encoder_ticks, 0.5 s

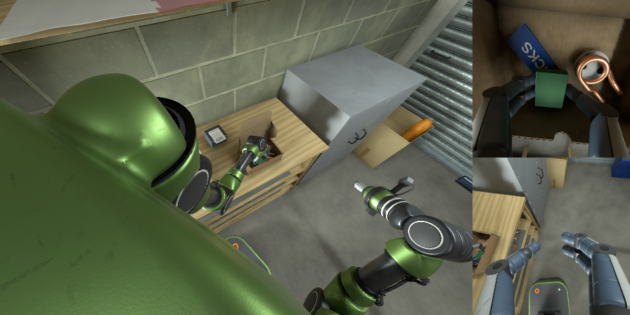R joints -6 8 140 37 -101 104, 529 -118 404, 64 0 -77, 0 -100 0, 32, tips 0 -25 145, 12 24 146, -12 24 147. L joints 16 10 79 21 -56 140, 567 341 38, -3 6 -100, 96 -28 -4, 38, tips 0 27 145, 12 -28 146, -12 -28 146. Torso joints 752. Base. Head 46 57. Camera 82 51 925, 37 39 -84, 72 -70 0
1980,2137,3638,2466,895,3229,32,0,-25,145,12,24,146,-12,24,147,2235,2157,2948,2282,1409,3639,38,0,27,145,12,-28,146,-12,-28,146,752,0,0,2048,2569,2701

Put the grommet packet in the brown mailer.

1980,2137,3638,2466,895,3229,53,0,-38,146,12,37,147,-12,37,147,2236,2158,2935,2288,1420,3630,24,0,22,144,12,-23,145,-12,-23,145,753,0,0,2048,2567,2700
